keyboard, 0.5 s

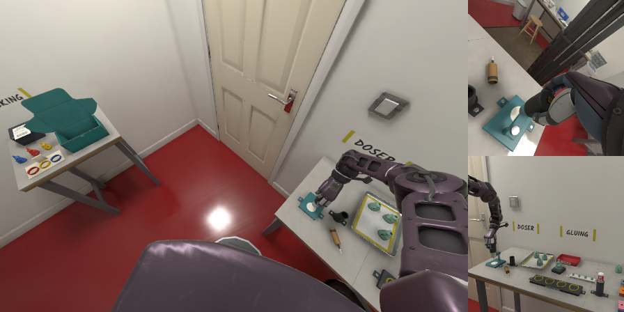R 374 648 206, 0 100 0, -64 0 -77, 38, tips 12 13 105, 20 64 105, 5 64 105, -8 34 55, -18 33 50. Base. Camera 784, 0 84 55, 100 0 0

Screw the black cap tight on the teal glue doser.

> e22 x18 thumb 1 10 -2 index -1 -6 -1 middle 0 -6 -2 little 0 0 -2
